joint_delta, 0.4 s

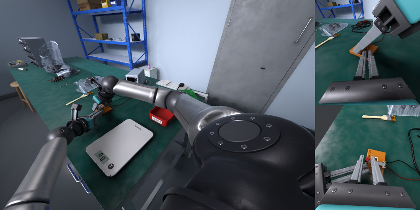R joints 58 49 -52 86 53 -59 -158, 610 -256 45, 69 11 -71, 16 -99 0, 22. L joints 50 -15 -38 46 62 -29 135, 582 -253 26, 52 -80 -29, -84 -54 0, 5. Torso joints 71. Camera 62 -70 389, 50 -66 -57, -80 -61 0

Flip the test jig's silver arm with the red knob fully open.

R504496498495499494498489 L500499498488498496500502
